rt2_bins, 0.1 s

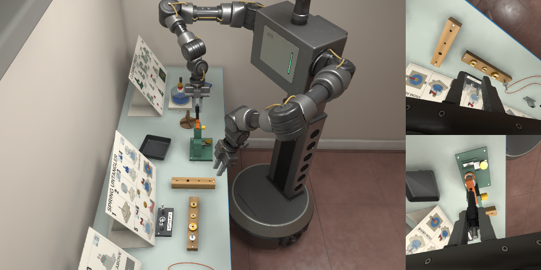R 436 -149 263, 14 22 -96, -85 53 0, 18. L 527 168 213, 34 -7 -94, 20 98 0, 30. Base. Camera 1102 979 1404, -37 -60 -71, -85 52 1

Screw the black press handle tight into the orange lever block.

0 128 128 127 128 128 128 255 128 128 128 128 128 128 187 128 128 128
